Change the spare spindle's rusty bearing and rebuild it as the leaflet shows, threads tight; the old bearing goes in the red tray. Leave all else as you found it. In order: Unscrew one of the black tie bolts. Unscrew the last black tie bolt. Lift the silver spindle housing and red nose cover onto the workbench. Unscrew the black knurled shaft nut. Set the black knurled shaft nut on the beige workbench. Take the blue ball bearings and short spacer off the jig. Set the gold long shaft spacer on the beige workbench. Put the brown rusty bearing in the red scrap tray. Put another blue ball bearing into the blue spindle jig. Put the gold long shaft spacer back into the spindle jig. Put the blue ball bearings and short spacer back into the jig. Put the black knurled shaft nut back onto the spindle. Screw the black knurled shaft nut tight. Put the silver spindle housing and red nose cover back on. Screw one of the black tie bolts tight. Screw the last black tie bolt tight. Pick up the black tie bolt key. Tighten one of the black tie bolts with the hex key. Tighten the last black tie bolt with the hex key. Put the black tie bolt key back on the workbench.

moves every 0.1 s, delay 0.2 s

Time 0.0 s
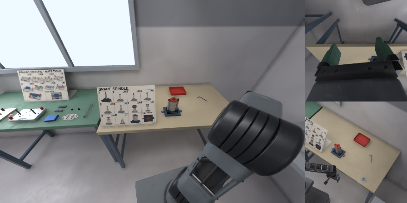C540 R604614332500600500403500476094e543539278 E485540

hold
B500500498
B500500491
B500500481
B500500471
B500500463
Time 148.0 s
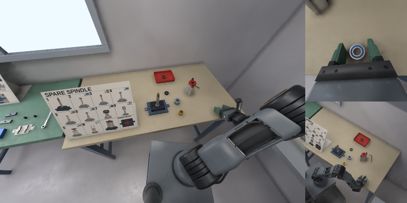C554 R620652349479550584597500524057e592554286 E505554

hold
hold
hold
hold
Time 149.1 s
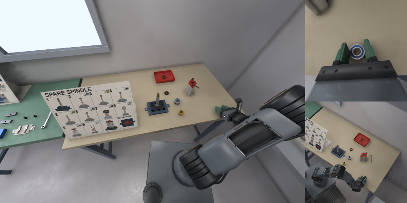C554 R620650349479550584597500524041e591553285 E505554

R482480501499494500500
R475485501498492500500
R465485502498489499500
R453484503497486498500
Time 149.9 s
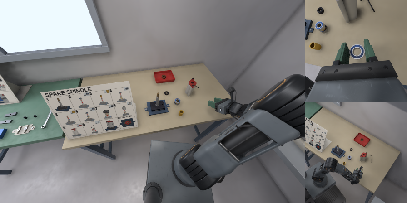C554 R596633350461555574588499547041e572541281 E505554

R440480502499480500500
R441480502499480501500
R440480502499480501500
R441480502500481501500
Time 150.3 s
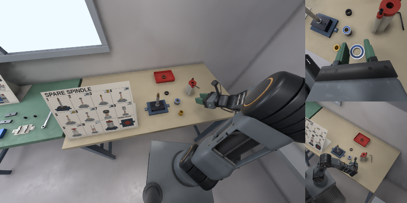C554 R571625351443558558571499570041e560536277 E505554

R440479502501481502500
R441479502501480503500
R442479502501480504500
R443479502501481504500
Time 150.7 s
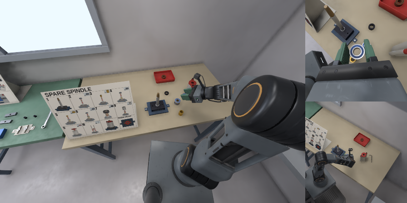C554 R549618352430558542552500586041e552534273 E505554

R448481502501483504500
R457484502501486504500
R468489501501490503500
R477493501501493502500
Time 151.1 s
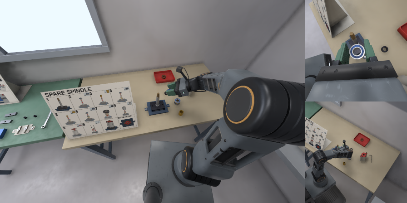C554 R522608353418554519523501597041e548534274 E505554

R482497501501494502500
R484501501500495502500
R489509501500497502500
R496514501
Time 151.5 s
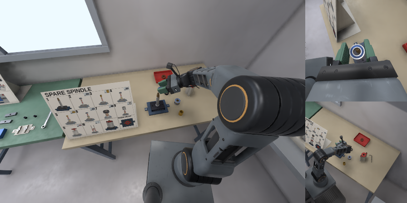C554 R510605353415551509511500599041e547535277 E505554

R500511500
hold
hold
R500499500500499500500
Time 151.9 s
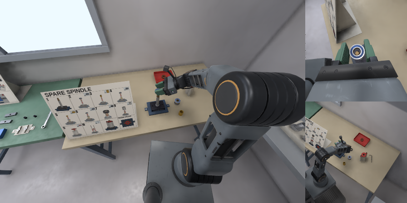C554 R507609353414550507508500600041e546536281 E505554

hold
R500500500
R500501500
R500508500
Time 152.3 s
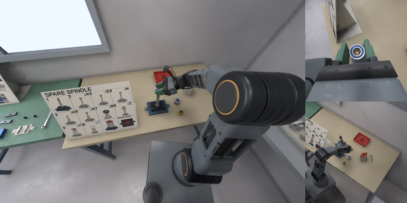C554 R507609353414550506507500600041e546536281 E505554

R500515500
R500520500
R501523499
R501526500
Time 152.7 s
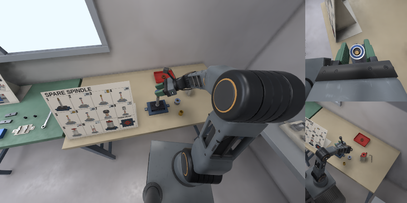C554 R507613353413550506507500600041e547536283 E505554

R500529500
R500533501
R500533501
R500533501
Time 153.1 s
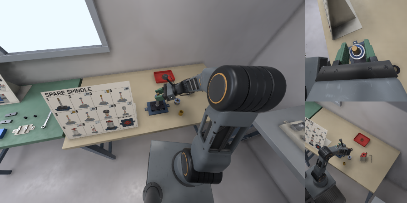C554 R507624353413550506507500600041e547539291 E505554

R500531501
R500523501
R500515500
R500508500
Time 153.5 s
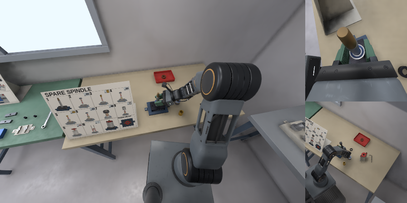C554 R507638353413550506507500600041e548544301 E505554

hold
hold
R500500500
R500500500500500500500
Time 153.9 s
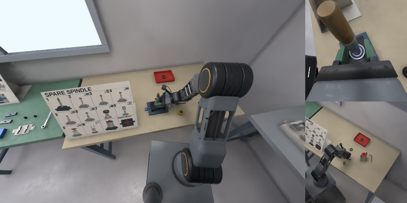C554 R507642353413549506507500600041e548546304 E505554

hold
hold
hold
hold
hold
hold
R500500500500500500515
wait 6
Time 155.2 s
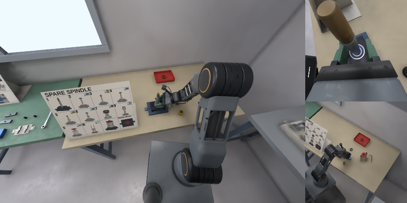C554 R507642353413549506507500600052e548546304 E505554

hold
R500489500500500499500
R500476501
R501467500
R503465499
